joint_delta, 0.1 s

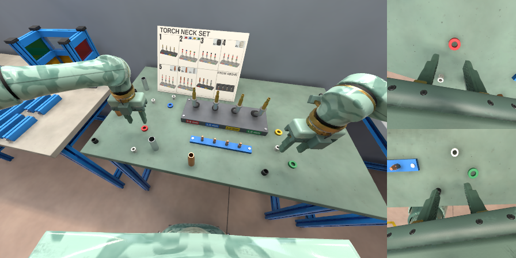R joints 116 71 -117 129 -121 92 -150, 382 -306 113, 1 0 -100, 0 -100 0, 47. L joints 97 45 -100 97 116 -95 82, 512 233 81, -1 0 -100, 0 -100 0, 47. Torso joints 283. Base. Camera 162 2 509, 59 1 -81, 2 -100 0

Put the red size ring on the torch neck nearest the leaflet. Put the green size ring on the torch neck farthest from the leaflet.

R462553470472465453452500 L455475505448453540464500
